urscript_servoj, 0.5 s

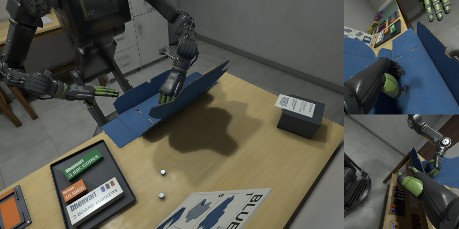R joints -21 36 10 124 79 -79 -61, 273 -222 789, 5 17 -98, 26 95 17, 47, tips 51 87 76, 26 143 97, 4 154 102, -18 146 96, -19 38 55. L joints 49 19 -57 79 71 -67 -36, 492 -2 797, -2 0 -100, -18 98 0, 35, tips 14 -20 124, 21 -69 125, 4 -70 125, -13 -73 121, -27 -76 110. Torso joints 402. Base. Camera 965 -391 1327, -55 47 -70, 68 73 -5
servoj([-0.3658, 0.6294, 0.1765, 2.1724, 1.3821, -1.3800, -1.0718]) # right
rq_move(131) # right
set_thumb([0.051, 0.087, 0.076]) # right
set_index([0.026, 0.143, 0.097]) # right
set_middle([0.004, 0.154, 0.102]) # right
set_ring([-0.018, 0.146, 0.096]) # right
set_little([-0.019, 0.038, 0.055]) # right
servoj([0.8607, 0.3276, -0.9896, 1.3815, 1.2373, -1.1641, -0.6330]) # left
rq_move(163) # left
set_thumb([0.014, -0.020, 0.124]) # left
set_index([0.021, -0.069, 0.125]) # left
set_middle([0.004, -0.070, 0.125]) # left
set_ring([-0.013, -0.073, 0.121]) # left
set_little([-0.027, -0.076, 0.110]) # left
set_torso([0.402])
set_base([0.000, 0.000, 0.0000])

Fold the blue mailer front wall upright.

servoj([-0.3651, 0.6429, 0.1970, 2.1488, 1.4089, -1.3860, -1.0937]) # right
set_thumb([0.052, 0.087, 0.076]) # right
set_middle([0.005, 0.153, 0.102]) # right
set_ring([-0.018, 0.145, 0.097]) # right
servoj([0.8611, 0.3375, -0.9854, 1.4126, 1.2338, -1.1742, -0.6018]) # left
rq_move(164) # left
set_thumb([0.015, -0.021, 0.124]) # left
set_index([0.021, -0.075, 0.126]) # left
set_middle([0.004, -0.076, 0.125]) # left
set_ring([-0.013, -0.077, 0.122]) # left
set_little([-0.027, -0.079, 0.110]) # left
set_base([0.000, 0.000, 0.0004])
